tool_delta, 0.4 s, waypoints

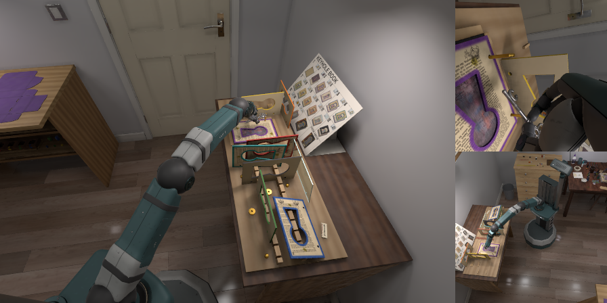R 128 702 768, 60 80 9, -14 -1 99, 0, tips 18 35 106, 19 55 107, 7 45 63. Base. Camera 811, -1 77 63, 100 2 0

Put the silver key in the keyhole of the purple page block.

R504500504500500500500t500502499i501497498m500499501 B500500500
